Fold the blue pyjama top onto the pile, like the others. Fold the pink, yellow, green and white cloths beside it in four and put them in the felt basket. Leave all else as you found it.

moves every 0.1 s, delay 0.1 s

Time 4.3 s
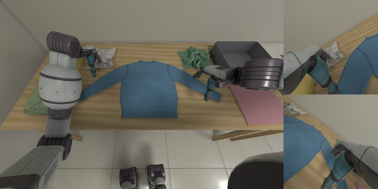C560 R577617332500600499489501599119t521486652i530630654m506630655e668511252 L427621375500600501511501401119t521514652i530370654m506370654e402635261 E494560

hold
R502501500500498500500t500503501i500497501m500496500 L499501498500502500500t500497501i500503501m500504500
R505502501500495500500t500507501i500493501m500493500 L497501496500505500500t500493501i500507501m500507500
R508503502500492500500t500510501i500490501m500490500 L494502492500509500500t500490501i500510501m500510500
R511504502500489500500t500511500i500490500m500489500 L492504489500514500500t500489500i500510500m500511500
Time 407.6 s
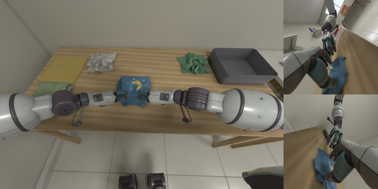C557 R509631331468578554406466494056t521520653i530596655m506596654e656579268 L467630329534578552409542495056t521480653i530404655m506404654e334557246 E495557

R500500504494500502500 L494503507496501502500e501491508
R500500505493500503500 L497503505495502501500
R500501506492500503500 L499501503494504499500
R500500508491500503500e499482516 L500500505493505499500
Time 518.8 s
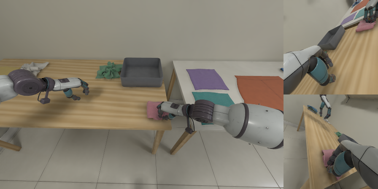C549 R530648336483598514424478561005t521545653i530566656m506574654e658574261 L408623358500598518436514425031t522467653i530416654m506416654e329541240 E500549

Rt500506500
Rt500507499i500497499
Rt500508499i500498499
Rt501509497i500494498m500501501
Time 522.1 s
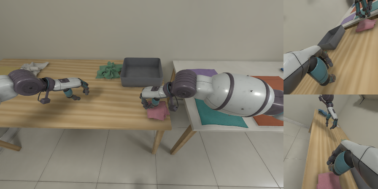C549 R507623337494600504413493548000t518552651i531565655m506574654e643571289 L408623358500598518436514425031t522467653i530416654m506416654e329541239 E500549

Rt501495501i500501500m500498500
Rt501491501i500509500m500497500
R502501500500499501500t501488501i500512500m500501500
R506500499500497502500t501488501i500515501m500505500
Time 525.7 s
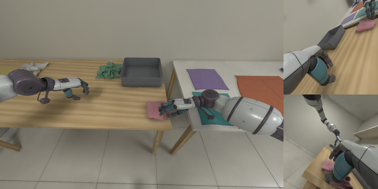C549 R535643337439579496421438494054t522521653i530595655m506595655e654585260 L408622358500598518436514425031t522467653i530416654m506416654e328541239 E500549

hold
hold
R497501500t499498501
R493501500
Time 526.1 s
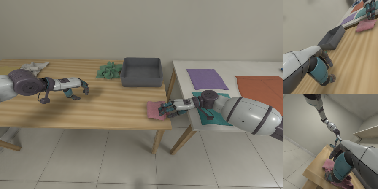C549 R535644337439579496421439494053t522522653i530595655m506595655e654584261 L408623358500598518436514425031t522467653i530416654m506416654e329541239 E500549

R489501499
R486501499t500497500
R484501499
R483501499t500496500
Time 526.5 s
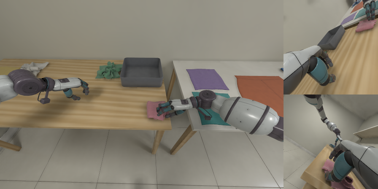C549 R531643337439579496421439495053t521522654i530595655m506595655e653585262 L408622358500598518436514425031t522467653i530416654m506416654e329541239 E500549

R483502499
R484502499t500497500e495504507
R487502499
R490502499
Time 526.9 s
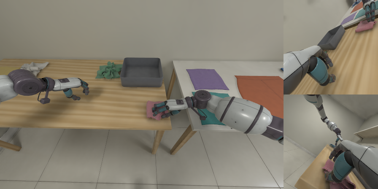C549 R525643336439579496421439494054t521521653i530595655m506595655e651587265 L408622358500598518436514425031t522467653i530416654m506416654e329541239 E500549

R494502499
Rt500496500
hold
hold
R499503500500500500500t500502501i500496500m500496500
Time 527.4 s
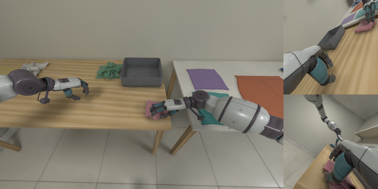C549 R522643336439579496421439495054t521521653i530595655m506595655e650588266 L408622358500598518436514425031t522467653i530416654m506416654e328541239 E500549

R499503499500500499500t500504501i500494500m500495500
R499504499500500498500i500494500m500495500
R499504500500500498500t500504500i500494500m500495500
R499503500500500498500t500504500i500494500m500495500
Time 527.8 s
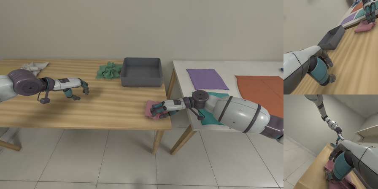C549 R523644336442581496419441495043t521526653i530589655m506590655e650587266 L408622358500598518436514425031t522467653i530416654m506416654e328541239 E500549

R500503499501500498500t500504500i500494500m500495500
R500503499501500497500t500504500i500493500m500495500
R500503499500500497500t500504500i500493500m500495500
R500503500500499497500t500504500i500493500m500495500
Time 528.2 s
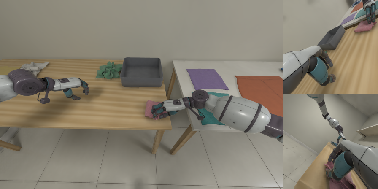C549 R523645335445583497417445494030t521532653i530582655m506584655e651586267 L408622358500598518436514425031t522467653i530416654m506416654e328541239 E500549

R501503500500500498500t500503500i500493499m500495499
R501502500500500498500t500503500i500493499m500494499
R501502499500500497500t500503500i500494500m500495500
R500502500500500497500t500503500m500496500
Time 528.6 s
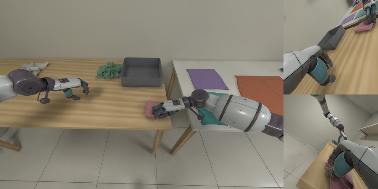C549 R524646335448585496415448494018t521537653i530573654m506579654e651585268 L408622358500598518436514425031t522467653i530416654m506416654e329541239 E500549

R501502500500500497500t501503500i500495500m500495500
R501502500500500497500t500503501i500494500m500495500
R501502500t500503501i500494500m500495500
R501502500500500498500t500503501i500494500m500494500
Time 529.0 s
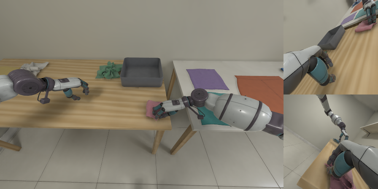C549 R524647335452588497413452494009t521542653i530567655m506575655e651583269 L408622358500598518436514425031t522467653i530416654m506416654e329541239 E500549

R501503499500500497500t500505500i500494499m500493499
R501503500500500497500t500506500m500493499
R501504500500500497500t501506500m500497499
Rt501507498i499493498m500495498
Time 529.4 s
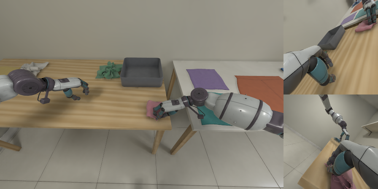C549 R525647335455589497411455493002t521545654i531564655m506572656e651582270 L408622358500598518436514425031t522467653i530416654m506416654e329541239 E500549

Rt502517494i499486495m500490496
R501503500t503527489i498480492m501485494
Rt504528488i498482492m501485493
hold
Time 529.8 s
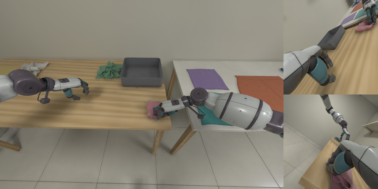C549 R525647335456590497411456493000t520550653i531558654m506570656e651582270 L408622358500598518436514425031t522467653i530416654m506416654e329541239 E500549

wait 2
R500500500500500499500
R499497501500500498500
R499493501500500498500e501491504
R498490501500501497500
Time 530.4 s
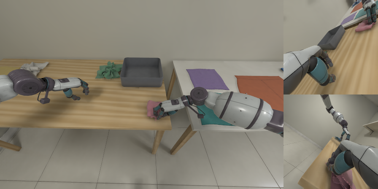C549 R524646335458590497410457493000t519550652i531558654m506569655e651581270 L408622358500598518436514425031t522467653i530416654m506416654e329541239 E500549

R497488500500501497500
R497488500500500497500
R497488500
R497487501500500498500
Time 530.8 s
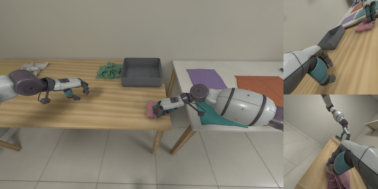C549 R524642336461592497408461493000t519550652i531558653m506568655e652577272 L408623358500598518436514425031t522467653i530416654m506416654e329541240 E500549

R497488500500500497500
R497488500500500497500
R497490500500500498500
R498493501500500498500
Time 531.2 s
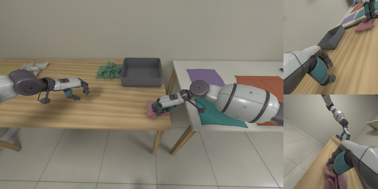C549 R523637335465594498407465493000t519550652i531558653m506568655e652574274 L408623358500598518436514425031t522467653i530416654m506416654e329541239 E500549

hold
hold
hold
hold
hold
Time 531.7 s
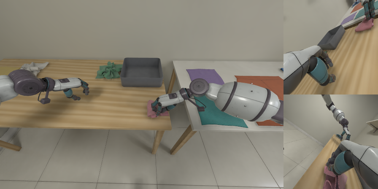C549 R522636336466594498406466493000t519550652i531558653m506568655e652573275 L408623358500598518436514425031t522467653i530416654m506416654e329541239 E500549

R497495500500500499500
R494490501500500498500
R491485502501500497500e496490512
R489482502501500496500e496487514
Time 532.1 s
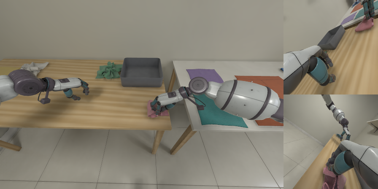C549 R521633336468595498406468493000t519550652i531558653m506568655e651573276 L408623358500598518436514425031t522467653i530416654m506416654e329541239 E500549

R489479503500500495500
R491479504500500495500
R494479504500499496500
R497478504500500497500
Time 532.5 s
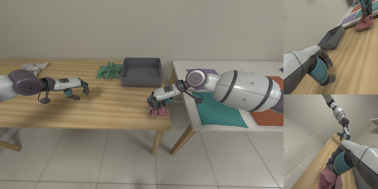C549 R517625337475597498404475493000t519550652i531558653m506568655e649567282 L408623358500598518436514425031t522467653i530416654m506416654e329541239 E500549

R499478504500500497500
R499478505500500498500
R499478506500500498500e498487508
R499478506500500498500
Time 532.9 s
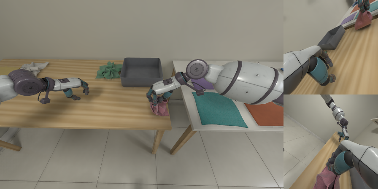C549 R517615340478598498403478493000t519550652i531558653m506568654e648564285 L408623358500598518436514425031t522467653i530416654m506416654e329541239 E500549

R500478506500500497500
R500479505
R500482505500500498500
R501488504
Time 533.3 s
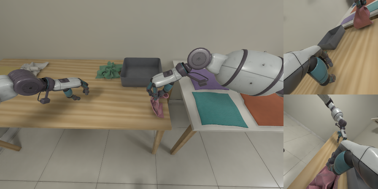C549 R517606342482598499402482493000t519550652i531558653m506568654e647558288 L408623358500598518436514425031t522467653i530416654m506416654e329541239 E500549

R501494502
hold
R500499500
hold
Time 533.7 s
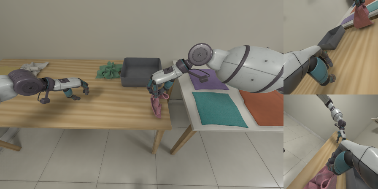C549 R517604343483598499402483493000t519550652i531558653m506567654e647557289 L408623358500598518436514425031t522467653i530416654m506416654e329541239 E500549

hold
hold
R500494503500502500500 L501499502
R500486507500505500500 L502497503500499500500
R500476511500508500500e502486501 L504495505500498500500
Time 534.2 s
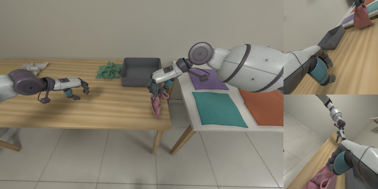C549 R517602344483598499402483495000t519550652i531558653m506567654e647557289 L408622359500598518436514424031t522467653i530416654m506416654e329541240 E500549

R500471513500510500500e502483501 L505494506500497500500
R500469514501511500500e500483502 L505494507500497500500
R500472515500512500500e501486501 L505494507500497500500
R500476515500512500500e500487502 L506494507500497499500
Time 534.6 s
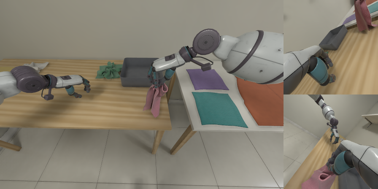C549 R517590349483599502402483510000t519550652i531558653m506568654e647551290 L410620361500598517439514422031t522467653i530416654m506416654e329541242 E500549

R500478516501511500500e500488502 L506493507500497499500
R500482516501511500500e500490502 L506494507500497500500
R500485516500511501500e499491502 L506494507500497500500e502496509
R500488516500511501500 L506495506499497500500
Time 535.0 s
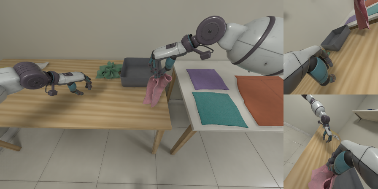C549 R517582356484599505405483526000t519550652i531558653m506568654e647546291 L413617364500599517443514419031t522467653i530416654m506416654e330541245 E500549

R499488516501511500500 L506494506499497500500
R499488516501512500500 L507495506499498500500
R499488516500512500500 L506495506499498499500
R499489516500511500500 L506495506499497499500
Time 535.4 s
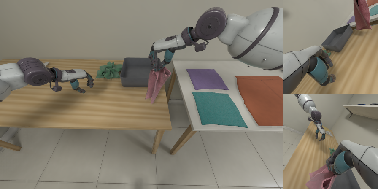C549 R516577364484598507411483542000t519550652i531558653m506568654e646542293 L416615367500599515446513417031t522467653i530416654m506416654e331540249 E500549

R499490516501511500500 L507495506499497500500
R500490517501511500500 L507494507499498500500
R500491517500512500500 L507494507499498500500
R499492517500512500500e493491508 L507494506499497500500
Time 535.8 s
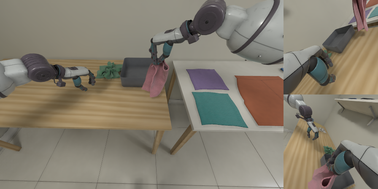C549 R516573371486599510419483556000t519550652i531558653m506567654e644540295 L418613370500599514449512415031t522467653i530416654m506416654e332539254 E500549

R499493517501511500500e494491507 L507495506499497500500
R499493517501511500500 L507495506499498499500
R499493517501511500500 L507495506498498499500
R499495517501511500500 L508495505498497500500
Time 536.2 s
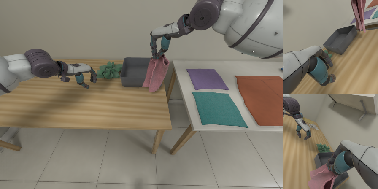C549 R516569378487598512430483569000t519550652i531558653m506567654e641536298 L421610372500599512453510413031t522467653i530416654m506416654e334539258 E500549

R499497518500512500500 L508496506499497500500
R499497518500512500500 L508496506499498500500
R499497517501511499500 L507496505499498500500
R499498514501509499500 L506496504499498500500
